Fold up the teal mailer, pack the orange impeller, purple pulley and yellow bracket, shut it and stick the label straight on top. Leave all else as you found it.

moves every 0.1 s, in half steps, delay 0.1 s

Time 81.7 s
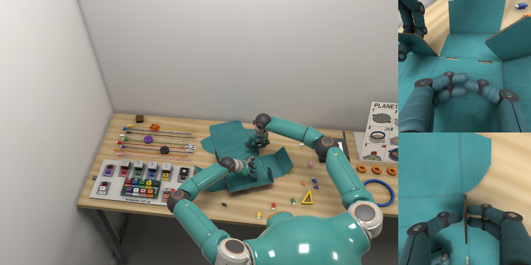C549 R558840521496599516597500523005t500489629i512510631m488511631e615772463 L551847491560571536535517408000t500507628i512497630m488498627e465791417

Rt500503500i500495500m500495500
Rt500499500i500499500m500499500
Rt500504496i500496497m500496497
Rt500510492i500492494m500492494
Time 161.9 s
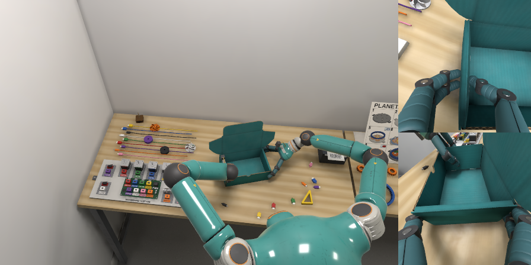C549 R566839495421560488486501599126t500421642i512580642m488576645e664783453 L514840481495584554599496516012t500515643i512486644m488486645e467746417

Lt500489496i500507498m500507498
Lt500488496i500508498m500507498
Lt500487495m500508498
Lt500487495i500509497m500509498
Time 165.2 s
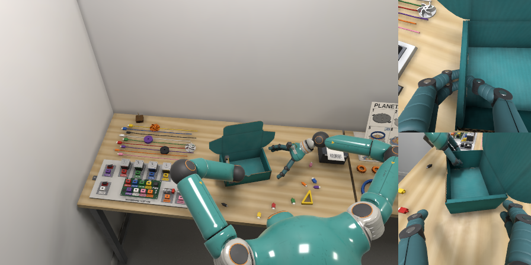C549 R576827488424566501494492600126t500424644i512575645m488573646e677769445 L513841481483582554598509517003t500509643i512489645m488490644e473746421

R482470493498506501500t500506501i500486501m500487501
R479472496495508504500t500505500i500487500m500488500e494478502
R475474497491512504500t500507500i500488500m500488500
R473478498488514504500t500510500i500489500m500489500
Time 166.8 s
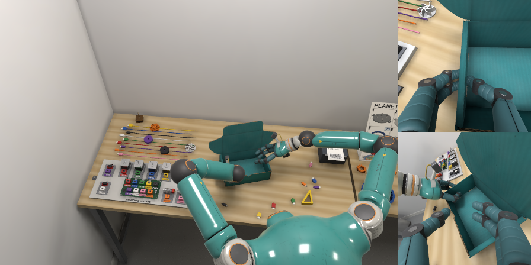C549 R553815487418557507530533589035t500469646i512521647m488521647e666761453 L513841481483582554598509516003t500509643i512489645m488490644e473746421

R466502505485512506500t500512500 Lt500479488i500522488
R465506507486512508500t500505499i500494499m500495499
R465510507487510510500t500502500i500499500m500499500
R465512507489508508500t500505499i500497499m500497499
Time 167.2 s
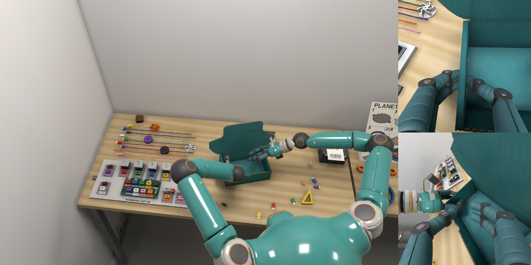C549 R545816488415552508535545582021t500478645i512516646m488516646e660763455 L513841481483582554598509517003t500510643i512490644m488490644e473746421

R465514507489508508500t500515495i500491496m500491496
R466516508492508509500t500501500i500501500m500501500
R466516508492506509500t500499501
R466514508492506509500m500506502
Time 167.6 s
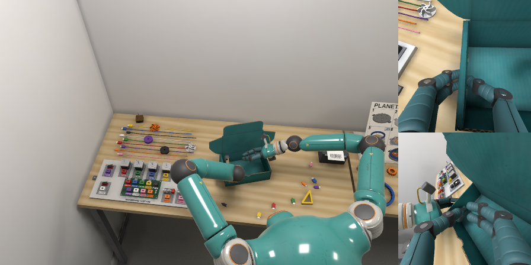C549 R538819489412547509536553577014t500483644i512514645m488514646e655768458 L513841481483582554598509517003t500510643i512489644m488490644e473746421

R468514507492506509500
R469512506492506509500
R474512505493506508500
R479508506495504506500
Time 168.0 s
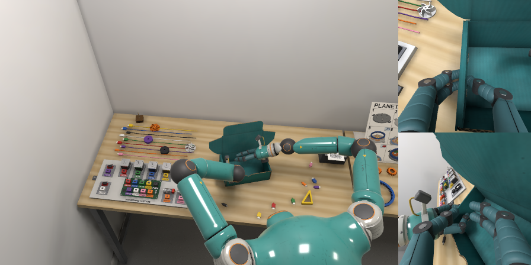C549 R532821490410543510536559572018t500482645i512517646m488517646e651773459 L513841481483582554598509517003t500510643i512489644m488490644e473746421

R482508503495504504500
R488506504497502502500
R492502503
hold
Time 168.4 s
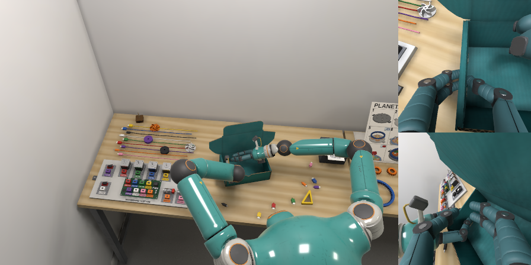C549 R528822491409541511536562570018t500482645i512517646m488517646e648776460 L513841481483582554598509516003t500510643i512489644m488490644e473746421

hold
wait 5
R488510501500502503500
R477522500498502504500
R470528497499500506500
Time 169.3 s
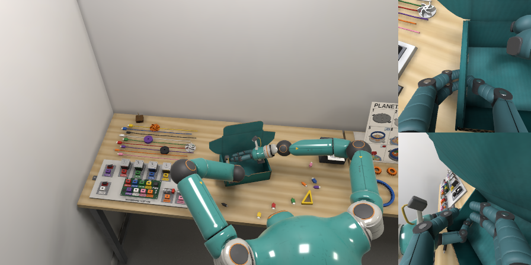C549 R527824491409539511535563569018t500482645i512517646m488517646e646779460 L513841481483582554598509517003t500510643i512489644m488490644e473746421

R469524496499500508500
R469520496497500510500
R472518496497500510500e482548496
R478514497498500511500e488552491
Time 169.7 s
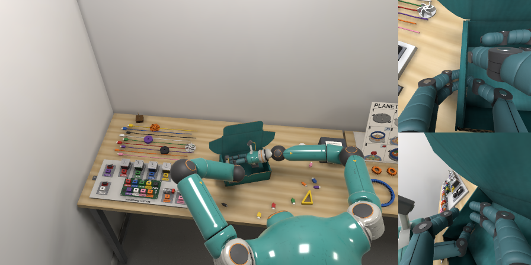C549 R520828490407534510532565569018t500482645i512517646m488517646e641790460 L513841481483582554598509516003t500510643i512489644m488490644e473746421

R484508499498500514500e495558484 Lt500479489i500523488
R490504500498500514500
R494506499498500511500
hold
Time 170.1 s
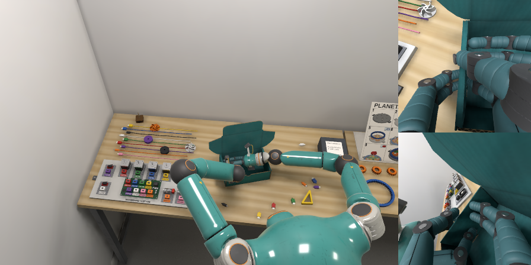C549 R517830490404526510526569568018t500482645i512517646m488517646e641801456 L513841481483582554598509517003t500510643i512489644m488490644e473746421

Ri500501501
R493502498m500502501
hold
Rm500502502
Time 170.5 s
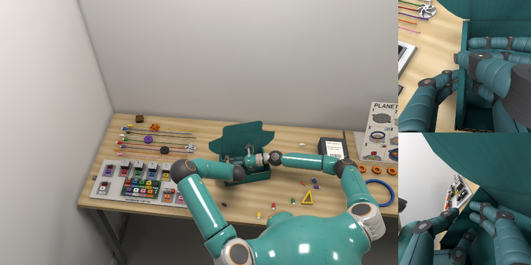C549 R517830490404524510525569568018t500482645i512517646m488516646e641802456 L513841481483582554598509517003t500510643i512489644m488490645e473746421

R496506498
R496510498m500503502
R496514498
R496514498
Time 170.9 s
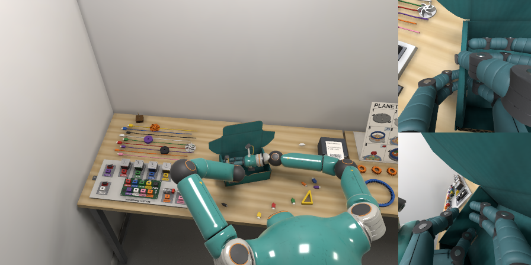C549 R518831490404524510525569568018t500481645i512518647m488516646e641803455 L513841481483582554598509517003t500510643i512489644m488490645e473746421

Rm500504502
hold
Rm500505502 Li500524487m500516493
hold
R495510496t500503500
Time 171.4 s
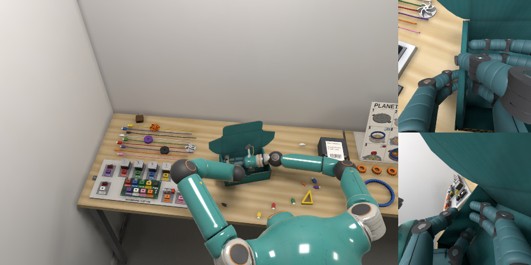C549 R518832490403524510524570568021t500480646i512518647m488517647e641804455 L513841481483582554598509517003t500510643i512489644m488490645e473746421

R495512496
R496514498 Lt500484492i500518491m500512495
R498516497t500504499 L503508500t500494498i500507498m500504499
R498518497t500505499m500504501 L503506500t500501500i500499500m500499500
Rt500506498 L503504500t500502500i500498500m500498500
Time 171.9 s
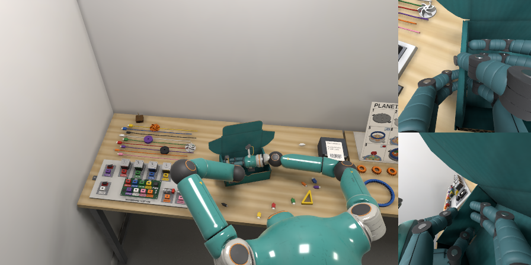C549 R518832490403524510524570568023t500479646i512518647m488519647e641805454 L513841481483582554598509517004t500510643i512489645m488490645e473746421

Rt500507498m500502500 Lt500503500i500498500m500498500
Rt500508498m500498500 L501502502
Rm500497499 Li500501499
Rt500509497 Lm500501499
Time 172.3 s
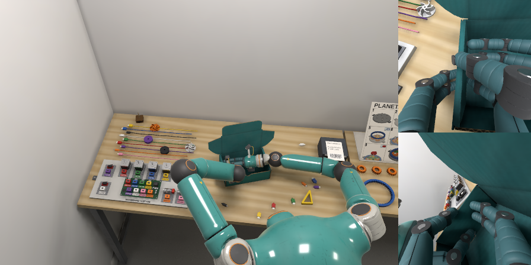C549 R518832490403523510524570567024t500478646i512518647m488521648e641805454 L514841481483582554598509516010t500513643i512485645m488486645e473746421

Rt500510497m500496499
Rm500496499 Li500502499
Rt500511497
Rm500496499 Li500502499
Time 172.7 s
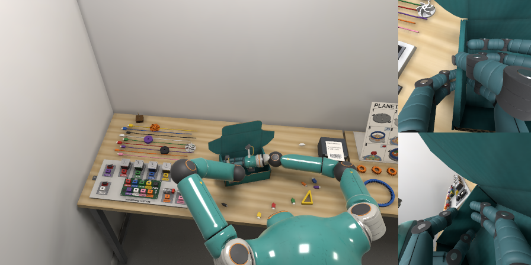C549 R518832490403523510524570568023t500479646i512518647m488519647e641805454 L514841481483583554598509516011t500513643i512485645m488486645e473746421

Rt500512497
R499518496500500503500m500496499 Li500503500m500502500
R499518496498500507500t500512496 Li500503500
R498518497498498507500t500512496m500496499
R498520497498498504500t500512496 Li500503499m500502499
